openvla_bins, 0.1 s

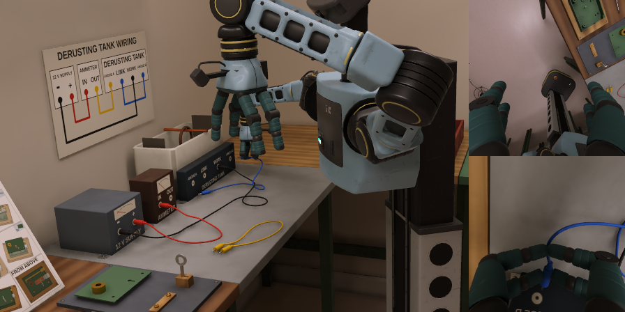R 59 18 2202, 7 96 26, -19 27 -94, 0, tips 19 -5 109, 19 7 110, -19 12 108, -19 -12 108. L 19 -31 1043, 7 96 27, -55 -19 81, 112, tips 19 66 131, 19 -66 131, -19 -66 131, -19 66 131. Base. Camera 664, -7 -96 -27

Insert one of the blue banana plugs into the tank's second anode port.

128 128 128 128 128 128 0 128 128 128 128 128 128 128 128 128 128 128 128 128 128 128 128 128 128 255 128 128 128 128 128 128 128 128 128 128 128 128 128 128 128
